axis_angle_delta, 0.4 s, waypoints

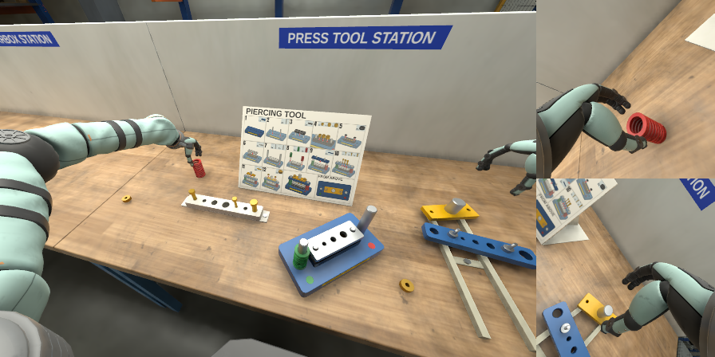R 556 -390 223, 1 0 -100, 97 26 1, 64, tips 13 1 104, 20 77 105, 5 78 105. L 641 452 85, 0 0 -100, -99 -13 0, 50, tips 13 -8 105, 20 -71 105, 6 -70 105. Base. Camera 143 21 517, 70 20 -68, 24 -97 -3

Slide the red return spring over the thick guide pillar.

right position: 0.0 0.0 0.0; gripper: 6.5; thumb: 0.0 0.0 0.0; index: 0.0 0.0 0.0; middle: 0.0 0.0 0.0
left position: 0.0 0.1 -2.0; gripper: 4.0; thumb: 0.0 -0.5 0.0; index: 0.0 0.5 0.0; middle: 0.0 0.5 0.0
base: 0.0 0.0 0.0
